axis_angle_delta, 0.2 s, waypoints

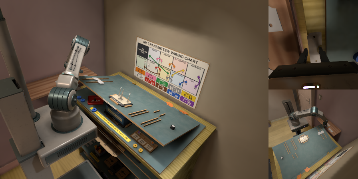R 331 500 827, 0 0 -100, 2 -100 0, 37. Base. Camera -188 -739 1700, 59 58 -56, 73 -68 7

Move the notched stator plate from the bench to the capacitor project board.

position: 0.0 0.0 0.0
base: 0.0 0.0 0.0
